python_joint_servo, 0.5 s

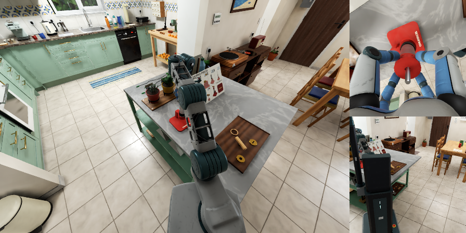R joints -21 -3 43 47 69 90 158, 651 170 236, 0 0 -100, -92 40 0, 55, tips 0 -37 157, 36 0 157, 0 37 157, -38 0 157. Torso joints 582. Base. Camera 20 171 753, 67 7 -74, 10 -100 0
arm.servo_j([-0.359, -0.049, 0.750, 0.820, 1.210, 1.570, 2.752])
arm.gripper.move(0.055)
arm.move_thumb(0.000, -0.037, 0.157)
arm.move_index(0.036, 0.000, 0.157)
arm.move_middle(0.000, 0.037, 0.157)
arm.move_ring(-0.038, 0.000, 0.157)
torso.move(0.582)
base.move(0.000, 0.000, 0.000)

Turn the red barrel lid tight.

arm.servo_j([-0.327, -0.093, 0.743, 0.832, 1.196, 1.568, 2.183])
arm.gripper.move(0.065)
arm.move_thumb(0.000, -0.041, 0.157)
arm.move_index(0.042, 0.000, 0.157)
arm.move_middle(0.000, 0.042, 0.157)
arm.move_ring(-0.043, 0.000, 0.158)
